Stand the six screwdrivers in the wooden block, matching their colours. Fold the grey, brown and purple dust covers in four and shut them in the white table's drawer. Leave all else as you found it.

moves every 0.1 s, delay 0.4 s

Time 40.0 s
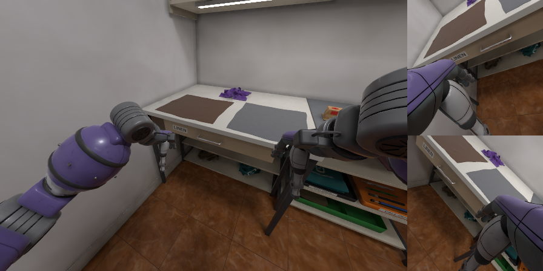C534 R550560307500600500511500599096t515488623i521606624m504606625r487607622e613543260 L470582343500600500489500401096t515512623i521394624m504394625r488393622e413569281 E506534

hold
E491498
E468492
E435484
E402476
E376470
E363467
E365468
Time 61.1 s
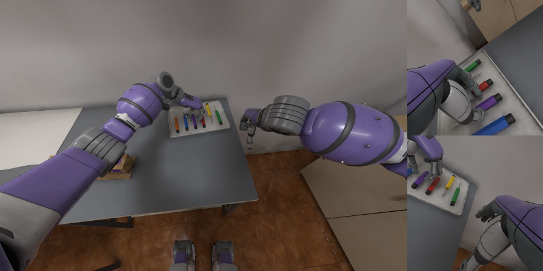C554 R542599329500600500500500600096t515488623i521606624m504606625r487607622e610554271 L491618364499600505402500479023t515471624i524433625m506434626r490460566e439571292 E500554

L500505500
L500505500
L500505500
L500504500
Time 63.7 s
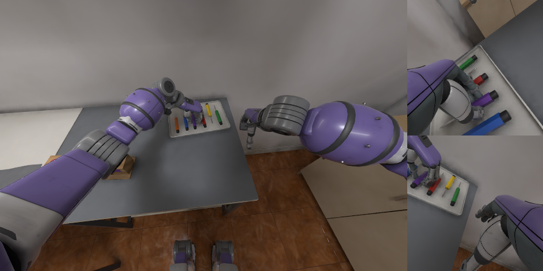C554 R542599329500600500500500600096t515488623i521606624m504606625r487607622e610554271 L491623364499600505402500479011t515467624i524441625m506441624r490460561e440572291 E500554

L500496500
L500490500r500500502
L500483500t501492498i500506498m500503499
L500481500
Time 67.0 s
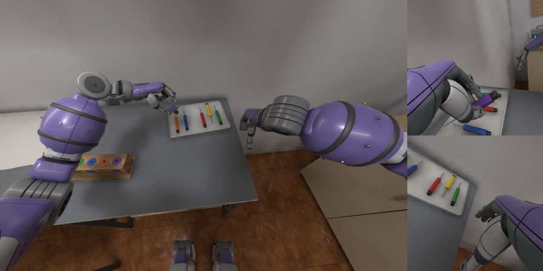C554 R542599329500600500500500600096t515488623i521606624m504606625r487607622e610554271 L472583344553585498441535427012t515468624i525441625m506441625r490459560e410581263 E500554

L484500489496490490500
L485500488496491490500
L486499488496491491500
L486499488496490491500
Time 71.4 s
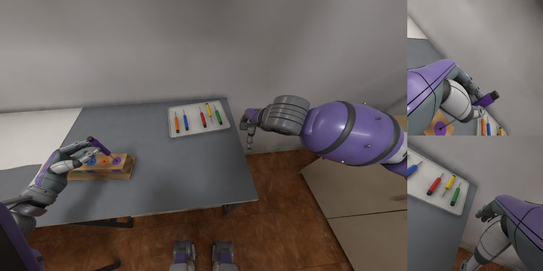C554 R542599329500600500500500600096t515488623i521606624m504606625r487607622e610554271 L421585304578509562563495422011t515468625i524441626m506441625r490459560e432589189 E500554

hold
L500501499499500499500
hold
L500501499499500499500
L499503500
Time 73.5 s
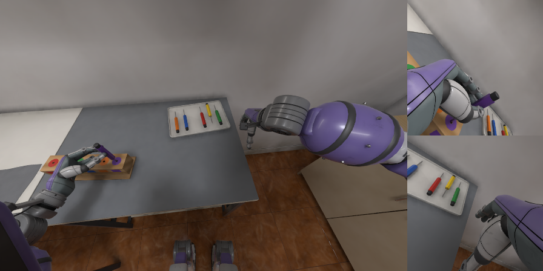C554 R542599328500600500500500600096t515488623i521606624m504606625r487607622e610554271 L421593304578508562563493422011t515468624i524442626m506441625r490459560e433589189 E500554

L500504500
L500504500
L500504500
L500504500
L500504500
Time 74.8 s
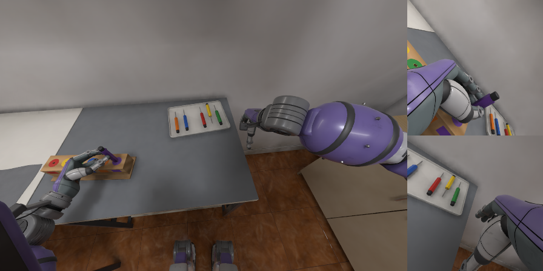C554 R542599328500600500500500600096t515488623i521606624m504606625r487607622e610554271 L421598304578508562563493422011t515468624i524442626m506441625r490459560e432589189 E500554

Lt501496499i500503499m500501500
Lt499500500i500501500m500501500
Lt500501500i500499500m500499500
Lt500502500i499498500m500498500
Lt500502500i500497500m500497500
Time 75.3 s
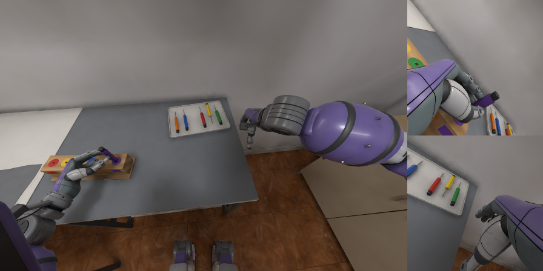C554 R542599328500600500500500600096t515488623i521606624m504606625r487607622e610554271 L421598304578508562563493422012t515468624i524442626m506441625r490459560e432589189 E500554

L500501500t500503500i500497500m500497500
Lt500506500i500490500m500493500r500501502
Lt501504500i500492500r500501504
Li500495499r500501504
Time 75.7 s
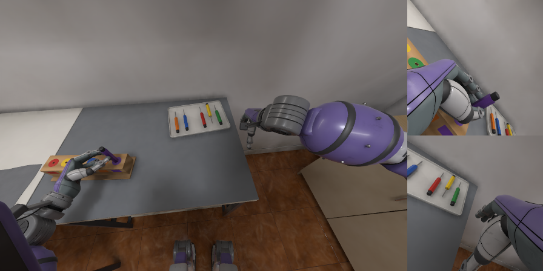C554 R542599328500600500500500600096t515488623i521606624m504606625r487607622e610554271 L421598304578508562563493422016t514470625i523440626m506439626r490459560e432589189 E500554

Lr500500503
Lr500500502
hold
hold
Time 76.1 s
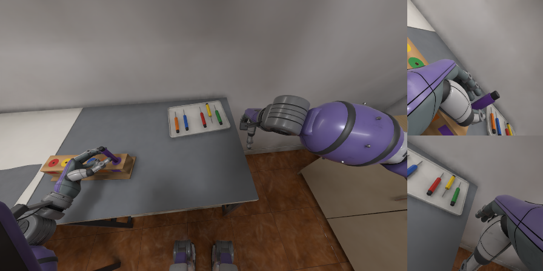C554 R542599328500600500500500600096t515488623i521606624m504606625r487607622e610554271 L421599304578508562563493422028t515475625i524432626m506432626r490460564e432589189 E500554

hold
L493492494t500499500
L487483490
L489469492
L494457496
L499451498
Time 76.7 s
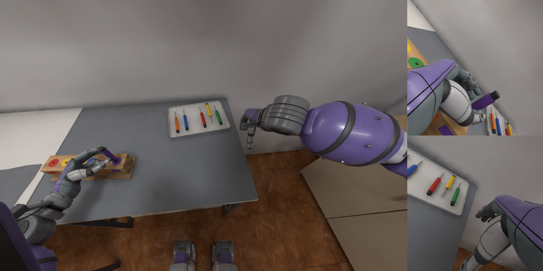C554 R542599328500600500500500600096t515488623i521606624m504606625r487607622e610554271 L420597303578508562563493422028t515475625i524432625m506432626r490460566e431588188 E500554

L501451500501501500500
L503455503502503502500
L505462507503505505500e472484505
L507478511504508509500
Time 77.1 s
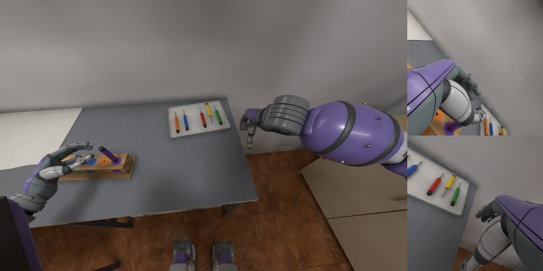C554 R542599328500600500500500600096t515488623i521606624m504606625r487607622e610554271 L416580300578509562563493422027t515474625i524432625m506432626r490460566e423581183 E500554

L510493513505511511500
L511499514505512511500
L511500514505512512500
L511500514505512513500
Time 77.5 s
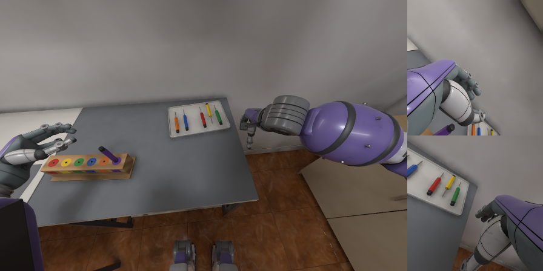C554 R542599328500600500500500600096t515488623i521606624m504606625r487607622e610554271 L419565303582513556556501417027t515474625i524432625m506432626r490460566e412574185 E500554

L511500514505512512500
L511499514505511512500
L511499514505511513500
L512500514505512513500
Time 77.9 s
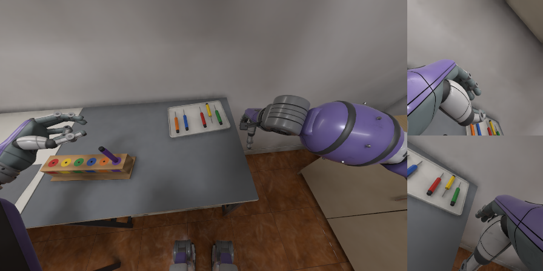C554 R542599328500600500500500600096t515488623i521606624m504606625r487607622e610554271 L424565308587525542539517409027t515474625i524432625m506432626r490460566e405577196 E500554

L512500514505512512500
L512499514505512512500
L512499514505512513500
L513499514505512513500
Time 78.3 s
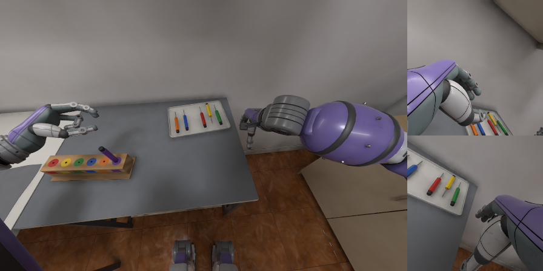C554 R542599328500600500500500600096t515488623i521606624m504606625r487607622e610554271 L429565314588539528517529406027t515474625i524432625m506432626r490460566e399576207 E500554

L513499514505511512500
L512500513505511512500
L513500513505512513500
L513499514505512512500
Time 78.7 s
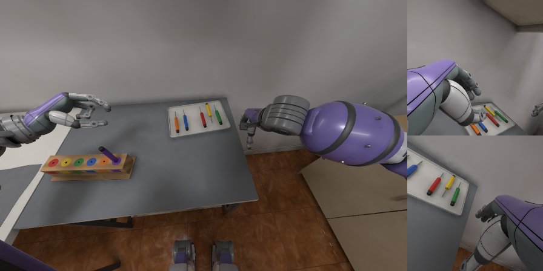C554 R542599328500600500500500600096t515488623i521606624m504606625r487607622e610554271 L434566320583554516493537407027t515474625i524432625m506432626r490460566e392573220 E500554

L512499514505511512500
L512499513505511512500
L513499513505511512500
L513499513505511512500
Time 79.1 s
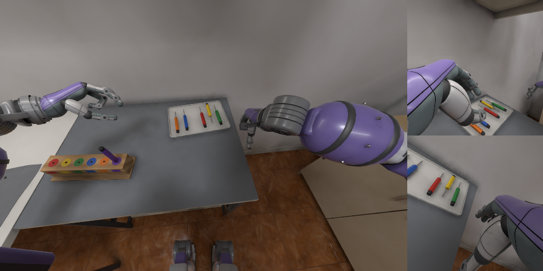C554 R542599328500600500500500600096t515488623i521606624m504606625r487607622e610554271 L440566325573568506470541414027t515474625i524432625m506432626r490460566e388567233 E500554

L513500513505512512500
L513500513505512512500
L513500513505511513500
L515504514505511513500
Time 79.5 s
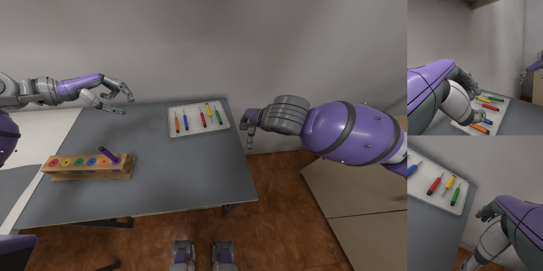C554 R542599328500600500500500600096t515488623i521606624m504606625r487607622e610554271 L445566331560580500448539424027t515474625i524432625m506432626r490460566e387562246 E500554

L516510515505512512500
L518520517505512512500
L520528519506511512500
L521532520506511512500
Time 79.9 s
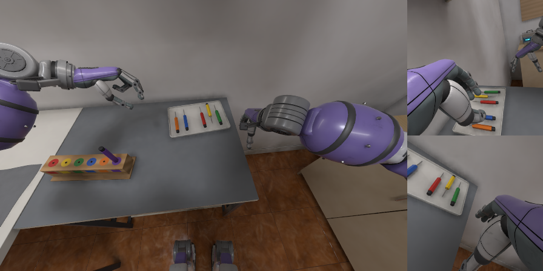C554 R542599328500600500500500600096t515488623i521606624m504606625r487607622e610554271 L450568337543590497428532438027t515474625i524432625m506432626r490460566e391561261 E500554

L521533520505512513500
L522534520505512513500
L521534520505512512500
L521535520505511512500
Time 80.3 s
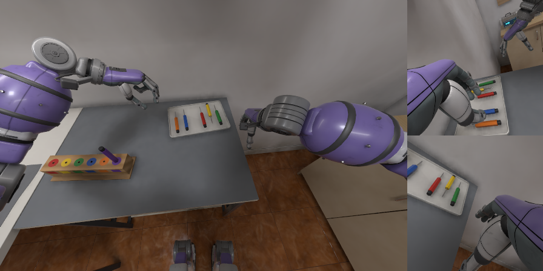C554 R542599328500600500500500600096t515488623i521606624m504606625r487607622e610554271 L458579345526597498414522454027t515474625i524432625m506432626r490460566e401563273 E500554

L519536518506510511500
L514536512504507508500
L506533506502504504500
L502527502
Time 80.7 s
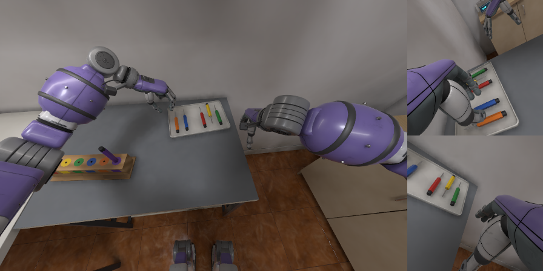C554 R542599328500600500500500600096t515488623i521606624m504606625r487607622e610554271 L467594354507600501404507472027t515474625i524432625m506432626r490460566e413564284 E500554

L500520500
L500510500
L500503500
hold
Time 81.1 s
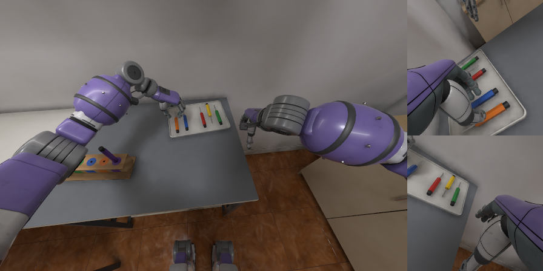C554 R542599328500600500500500600096t515488623i521606624m504606625r487607622e610554271 L470609358499600505402500480027t515474625i524432625m506432626r490460566e420567286 E500554

hold
hold
hold
L500501500t500499500i500502500m500501500
L500504500
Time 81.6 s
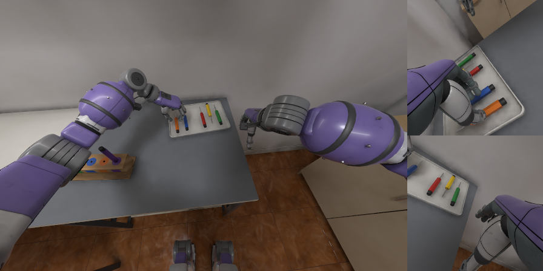C554 R542599328500600500500500600096t515488623i521606624m504606625r487607622e610554271 L470611358500600505402501480027t515474625i524432625m506432626r490460566e420568285 E500554

L500506500
L500506500
L500506500
L500506500
L500505500
L500505500
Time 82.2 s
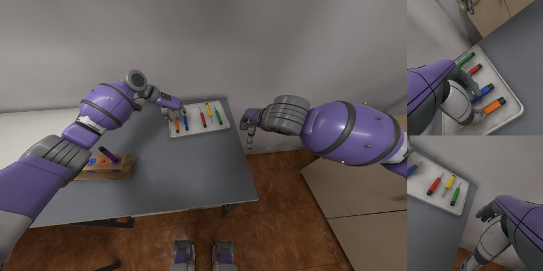C554 R542599328500600500500500600096t515488623i521606624m504606625r487607622e610554271 L470613358500600505402501480025t515473625i524434625m506433626r490460566e420569285 E500554

L500505500500500501500
L500506500
L500506501
L500506500
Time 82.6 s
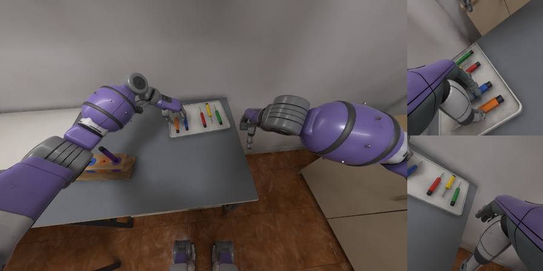C554 R542599328500600500500500600096t515488623i521606624m504606625r487607622e610554271 L470615358500600505402501480025t515473625i524434625m506433626r490460566e421570285 E500554

L500505500
L500505500
L500506500
L499506500
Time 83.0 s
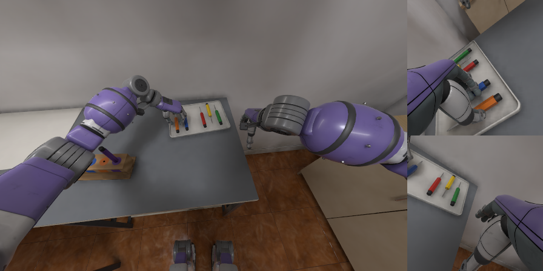C554 R542599328500600500500500600096t515488623i521606624m504606625r487607622e610554271 L470618358499600505402500480025t515473625i524434625m506433626r490460566e422570285 E500554

L499506500
L500505500
L500505500
L500503500
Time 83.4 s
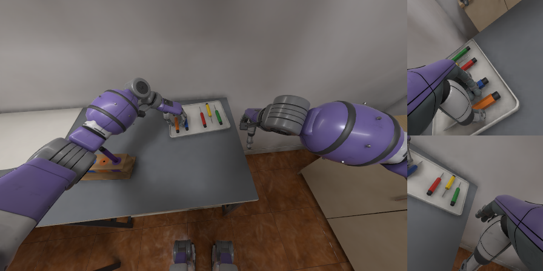C554 R542599328500600500500500600096t515488623i521606624m504606625r487607622e610554271 L470620358499600505402500480025t515473625i524434625m506433626r490460566e422571285 E500554

hold
hold
Lt500496500i500503500m500505500
Lt500495500i500505500m500506500
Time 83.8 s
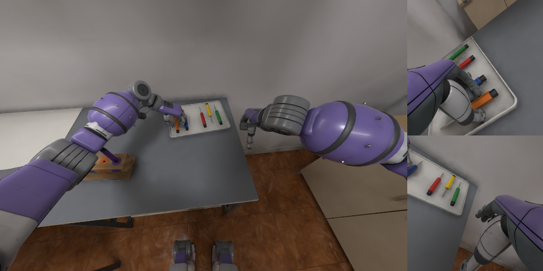C554 R542599328500600500500500600096t515488623i521606624m504606625r487607622e610554271 L470623358499600505402500480025t515473625i524434625m506433626r490460566e423572284 E500554

Lt500495500m500506500
Lt500495500i500505500m500506500
Lt499500500i500505500m500503500
Lt500497499i500501500m500502499
L500501500t500490497i499503499m500504498r500500499
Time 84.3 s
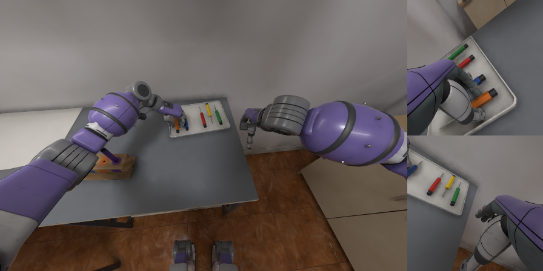C554 R542599328500600500500500600096t515488623i521606624m504606625r487607622e610554271 L470623358499600505402500480017t515470625i524437625m506438626r490460566e423572284 E500554

Lt501482494i499505497m500507496r500500497
Lt502481494i499507497m500508496
Li499508497m499509496r500500497
Lr500500497
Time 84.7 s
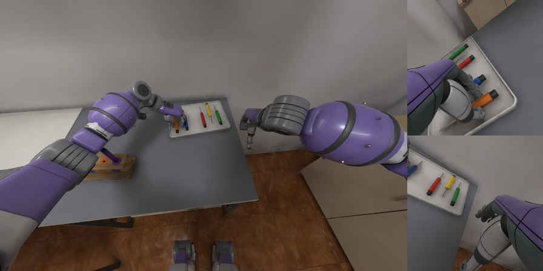C554 R542599328500600500500500600096t515488623i521606624m504606625r487607622e610554271 L470623358499600505402500480015t515470625i524440626m506440626r490460566e423572284 E500554

hold
Lr500500497
hold
Lt502482494r500499497
